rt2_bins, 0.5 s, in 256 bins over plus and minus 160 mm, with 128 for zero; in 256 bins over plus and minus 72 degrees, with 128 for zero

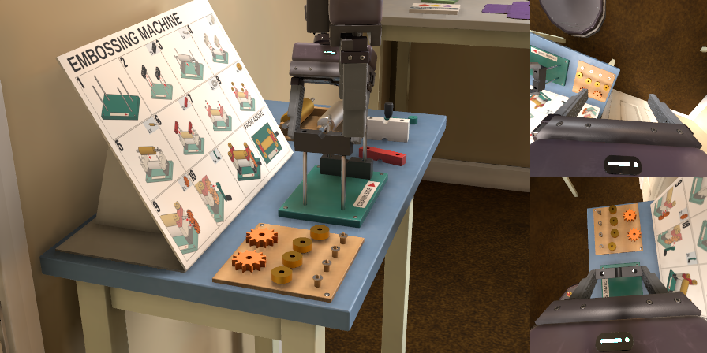R 457 169 122, 13 48 -87, 96 -30 -2, 79. L 433 421 242, 0 0 -100, 0 100 0, 110. Base. Camera 470 1179 484, 6 -92 -39, -100 -6 -2

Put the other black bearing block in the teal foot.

0 128 128 124 129 128 128 83 128 128 128 128 128 128 0 128 128 128
